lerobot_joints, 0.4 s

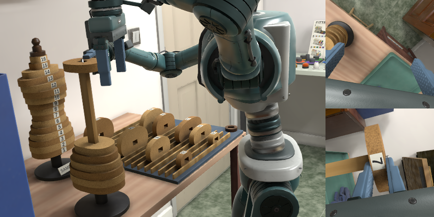R joints 64 29 -55 101 122 -37 45, 465 71 443, 3 100 -2, 1 2 100, 21. L joints -2 120 32 114 -50 100 -143, 316 327 468, 0 0 -100, 0 100 0, 110. Torso joints 489. Base. Camera 64 1143 654, 18 -94 -31, -98 -16 -8
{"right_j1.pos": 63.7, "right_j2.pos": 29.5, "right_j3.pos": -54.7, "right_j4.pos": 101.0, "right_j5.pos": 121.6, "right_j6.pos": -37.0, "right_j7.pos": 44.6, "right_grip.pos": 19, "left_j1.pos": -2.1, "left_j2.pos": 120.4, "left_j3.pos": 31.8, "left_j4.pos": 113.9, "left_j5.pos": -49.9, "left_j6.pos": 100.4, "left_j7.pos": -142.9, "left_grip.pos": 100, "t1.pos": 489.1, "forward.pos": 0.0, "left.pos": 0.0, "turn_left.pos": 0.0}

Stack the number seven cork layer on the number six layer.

{"right_j1.pos": 53.6, "right_j2.pos": 29.0, "right_j3.pos": -54.6, "right_j4.pos": 100.1, "right_j5.pos": 122.2, "right_j6.pos": -37.1, "right_j7.pos": 33.7, "right_grip.pos": 0, "left_j1.pos": -2.0, "left_j2.pos": 120.4, "left_j3.pos": 31.8, "left_j4.pos": 113.8, "left_j5.pos": -49.8, "left_j6.pos": 100.5, "left_j7.pos": -142.9, "left_grip.pos": 100, "t1.pos": 488.6, "forward.pos": 0.1, "left.pos": 0.0, "turn_left.pos": 0.0}
